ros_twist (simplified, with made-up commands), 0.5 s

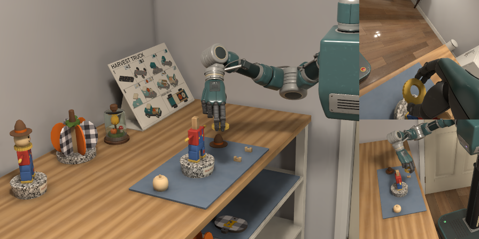R 447 -65 182, 0 0 -100, -32 95 0, 49, tips 15 14 124, 24 78 125, 6 78 125, -10 42 56, -22 41 51. Base. Camera -116 1485 816, 39 -85 -35, -92 -40 -5

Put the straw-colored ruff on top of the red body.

twist: {linear: {x: 0.138, y: 0.026, z: 0.087}, angular: {x: 0.00, y: 0.00, z: -0.01}}
gripper: {position: 0.034}
thumb: {thumb_x: 0.000, thumb_y: 0.000, thumb_z: 0.000}
index: {index_x: 0.000, index_y: 0.000, index_z: 0.000}
middle: {middle_x: 0.000, middle_y: 0.000, middle_z: 0.000}
ring: {ring_x: 0.000, ring_y: 0.000, ring_z: 0.000}
little: {little_x: 0.000, little_y: 0.000, little_z: 0.000}
cmd_vel: {linear: {x: 0.000, y: 0.000}, angular: {z: 0.000}}
